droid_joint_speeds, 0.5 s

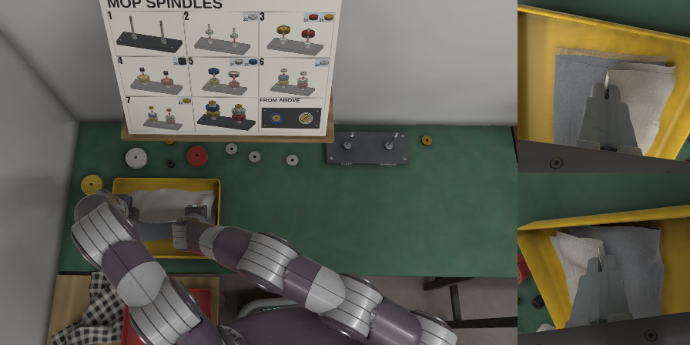R joints -59 71 -2 73 -37 34 4, 405 238 56, 37 -3 -93, -92 8 -37, 2. L joints 36 42 30 84 11 20 -141, 418 430 57, 10 -1 -99, 99 -8 10, 2. Torso joints 754. Base. Camera 105 100 1287, 32 -2 -95, -7 -100 -1

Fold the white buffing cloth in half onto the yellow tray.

[-0.07, 0.01, 0.05, 0.03, 0.00, -0.04, 0.09, 0.96, 0.06, 0.01, 0.06, 0.05, -0.05, -0.08, -0.01, 0.96, 0.000, 0.000, 0.000, 0.000]
